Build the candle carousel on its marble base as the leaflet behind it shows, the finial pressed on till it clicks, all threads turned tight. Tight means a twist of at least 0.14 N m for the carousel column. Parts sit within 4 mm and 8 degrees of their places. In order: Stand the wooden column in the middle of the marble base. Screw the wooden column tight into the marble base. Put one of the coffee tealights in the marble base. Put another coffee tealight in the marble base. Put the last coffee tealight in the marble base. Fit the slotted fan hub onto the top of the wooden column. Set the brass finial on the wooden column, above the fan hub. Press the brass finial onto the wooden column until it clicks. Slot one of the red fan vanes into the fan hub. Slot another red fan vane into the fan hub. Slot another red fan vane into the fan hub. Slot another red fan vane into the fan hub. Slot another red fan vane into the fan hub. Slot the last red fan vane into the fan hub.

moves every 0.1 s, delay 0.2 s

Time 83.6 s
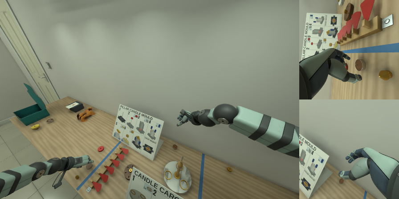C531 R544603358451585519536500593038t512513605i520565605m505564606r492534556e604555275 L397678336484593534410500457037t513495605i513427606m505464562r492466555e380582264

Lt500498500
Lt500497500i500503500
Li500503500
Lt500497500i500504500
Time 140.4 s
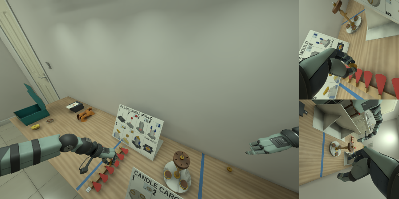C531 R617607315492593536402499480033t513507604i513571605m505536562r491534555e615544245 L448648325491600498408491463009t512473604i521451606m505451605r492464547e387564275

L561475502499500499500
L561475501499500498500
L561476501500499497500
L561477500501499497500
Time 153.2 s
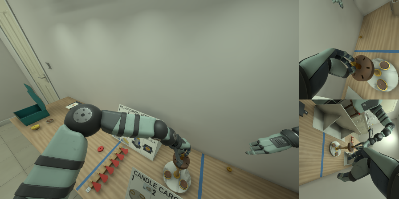C531 R617607315492593536402499480033t513507604i513571605m505536562r491534555e615544244 L541625324500600500410500457017t513474603i523441605m505447603r492464549e455548301

Lt500502501m500500501r500501504
Lr500501504
L499500499i500502500
L500503499499500501500
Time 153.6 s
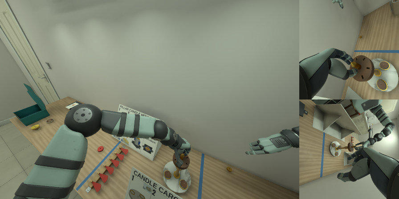C531 R617607315492593536402499480033t513507604i513571605m505536562r491534555e615544244 L541625324500600500410500457023t513478604i520442605m505442605r492466554e455548301

L500505499499500502500
hold
L499501498
hold
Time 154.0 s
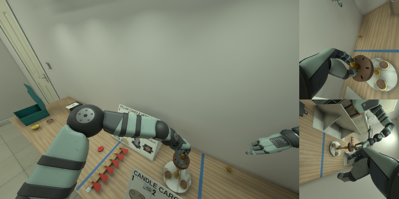C531 R617607315492593536402499480033t513507604i513571605m505536562r491534555e615544244 L541627324498600499410498457023t513478604i520443605m505443605r492466555e457548301

hold
hold
hold
Li500501500m500501500
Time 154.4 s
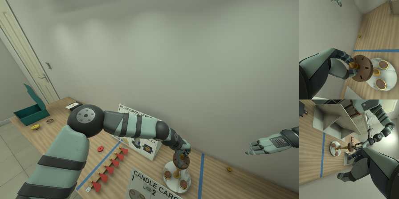C531 R617607315492593536402499480033t513507604i513571605m505536562r491534555e615544244 L541627323498600499410498457023t513478604i520443605m505443605r492466555e457548301

Lt500496500i500504500m500504500
Li500505500m500505500
Lt500496500i500505500m500505500
Lt500496500i500505500m500505500
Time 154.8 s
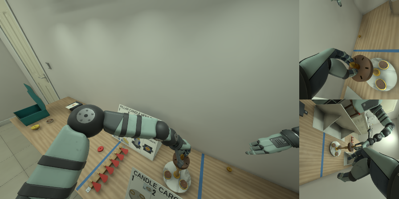C531 R617607315492593536402499480033t513507604i513571605m505536562r491534555e615544244 L541627323498600499410498457017t513476604i520446605m505446605r492466555e457548301

Lt500496500m500505500
Lt500499500i500502500m500501500
Lt500494498i499504498m500503498r500500499
Lt501487495i499507497m500506496r500500497
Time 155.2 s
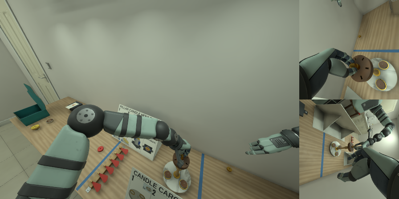C531 R617607315492593536402499480033t513507604i513571605m505536562r491534555e615544244 L541627323498600500410498457012t513474605i520449606m505449606r492466555e457548301

Lt501483494i498509497m500508496
Lt501485495
Li498509497m499508496r500500498
L498498499r500500498e500504502
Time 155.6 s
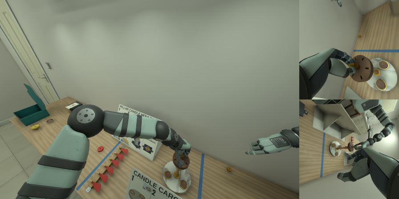C531 R617607315492593536402499480033t513507604i513571605m505536562r491534555e615544244 L541627323498600499410498457009t513471604i520449606m505449605r492466553e457548301

L498497499r500500498
L498497499m500508497r500500498
L498497499
Li498510497r500500498
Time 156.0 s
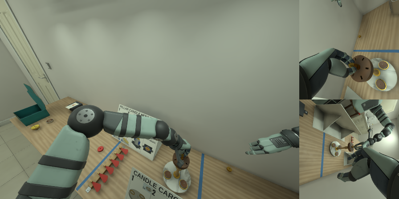C531 R617607315492593536402499480033t513507604i513571605m505536562r491534555e615544244 L541626323498600499410498457009t513471604i520449605m504450605r492466551e456549302

hold
hold
Lt502486495r500499499
hold
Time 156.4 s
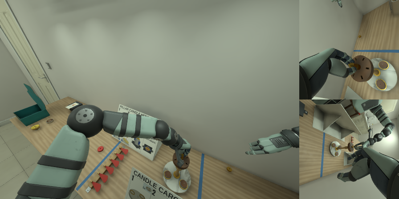C531 R617607315492593536402499480033t513507604i513571605m505536562r491534555e615544244 L541626323498600499410498457009t513471604i520449606m505450605r492466549e456549302

hold
L499500499
L499502499r499499499
hold
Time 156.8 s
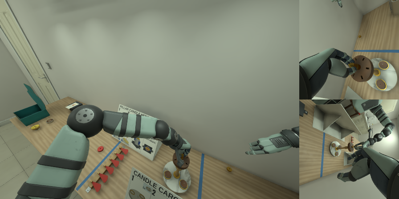C531 R617607315492593536402499480033t513507604i513571605m505536562r491534555e615544244 L541626323498600499410498457009t513472604i520449606m505450605r492465548e456549302

hold
L498500499
L498500499
hold
hold
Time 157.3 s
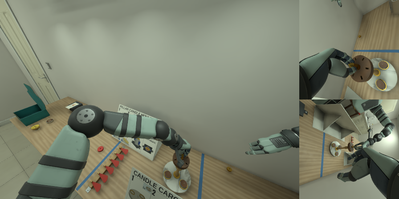C531 R617607315492593536402499480033t513507604i513571605m505536562r491534555e615544244 L541627323498600499410498457009t513472604i520449606m505450605r491464547e456549302

Lt501487496i499509497m500507497
Lt500494499i499504499m500503499
Lt500501500i499500500m500499500
Li500499500
Li500499500
